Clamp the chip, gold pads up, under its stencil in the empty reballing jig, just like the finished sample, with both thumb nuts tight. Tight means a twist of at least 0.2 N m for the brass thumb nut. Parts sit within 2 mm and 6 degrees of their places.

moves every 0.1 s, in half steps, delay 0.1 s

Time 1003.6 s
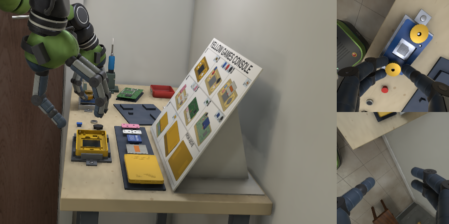C514 R468559473545589501587456479059t500462645i512538647m488538647e372507468 L449595652500600499577501564021t500522646i512485647m488483646e392507574

Lt500482493i500512495m500511496
Lt500484494i500513495m500512496
Lt500490497i500510497m500509497
L498498498500502500500t500491497
L498498498500526500500
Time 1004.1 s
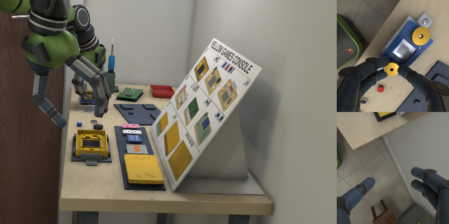C514 R468559473545589501587456479059t500462645i512538647m488538647e372507468 L449595652500600500575500566014t500516644i512486646m488485646e392507573

L498498498500558500500
L498498498500586500500
L498498498500612500500
L500498498500630498500t500488495i500510496
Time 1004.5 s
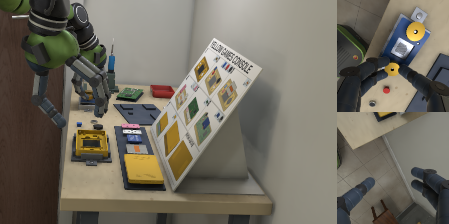C514 R468559473545589501587456479059t500462645i512538647m488538647e372507468 L449595652499600500591501541014t500517644i512487646m488486646e393507576

L499498496500644498500t500485494i500511495m500509496
L499498496499650496500t500484494i500512495m500511496
L497498496497650496500
L497498496498650498500
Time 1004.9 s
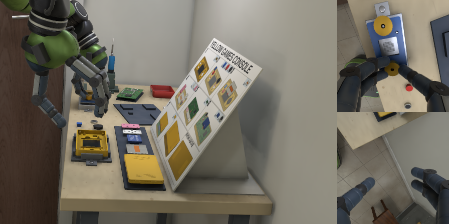C514 R468559473545589501587456479059t500462645i512538647m488538647e372507468 L449595652499600501590501457013t500517644i512487646m488486645e398507587

L497498496498650498500
L495498497498650500500
L495498497498650500500
L495498497498650502500
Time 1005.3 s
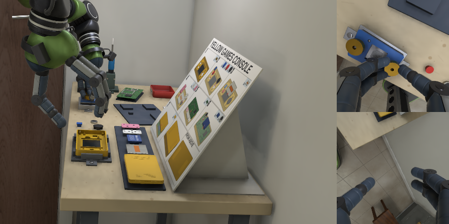C514 R468559473545589501587456479059t500462645i512538647m488538647e372507468 L449595651500600502541501409013t500517644i512487646m488486645e405504598

L496498499496650503500
L494498499496650503500
L494498499498650502500
L494498499498650502500
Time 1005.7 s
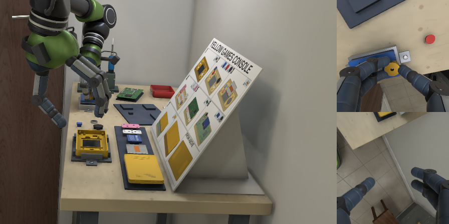C514 R468559473545589501587456479059t500462645i512538647m488538647e372507468 L449595651501600501461501408013t500517644i512487646m488486646e412502603

L496498499500650502500
L496498501500650502500
L496498501500650502500
L496498501500634502500t500489496i500510496m500509497
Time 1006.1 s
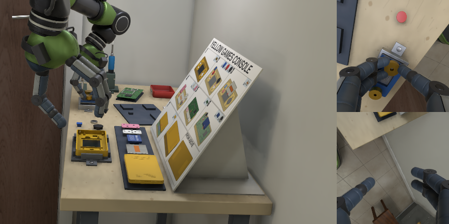C514 R468559473545589501587456479059t500462645i512538647m488538647e372507468 L448595652501600500407501465013t500516644i512486646m488486646e412503598

L496498501500560502500t500496499i500504499m500503499
L496498499500472502500t500501500i500499500m500499500
L498498498500402502500t500502500i500498500m500498500
L498498498500368500500t500503500i500497500m500498500
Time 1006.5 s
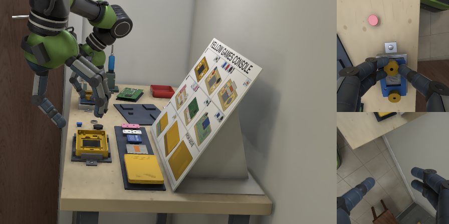C514 R468559473545589501587456479059t500462645i512538647m488538647e372507468 L448595652501600500400501491016t500517644i512485646m488484646e412503597

L498498498500354500500t500503500m500498500
L498498498498350500500t500503500i500498500
L497498496498348500500
L499496496496348501500t500499500i500498500
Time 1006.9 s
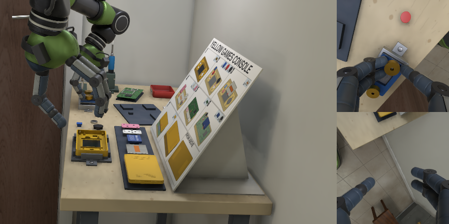C514 R468559474545589501587456479059t500462645i512538647m488538647e372507468 L448596652500600502434501425022t500521644i512483646m488482646e413502602

L499496496498348498500
L499496496498348498500
L500498498498348498500i500499500m500499500
L500498498497348496500
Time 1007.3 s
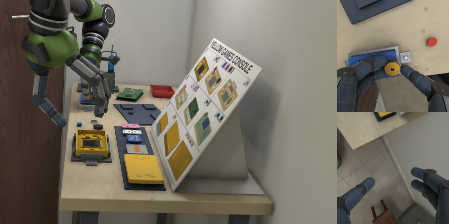C514 R468559473545589501587456479059t500462645i512538647m488538647e372507468 L449595652499600502509502400022t500520644i512481646m488482646e407503600

L500496498497348496500i500498500m500498500
L500496498499348496500
L500496500500350498500
L500498500500350498500
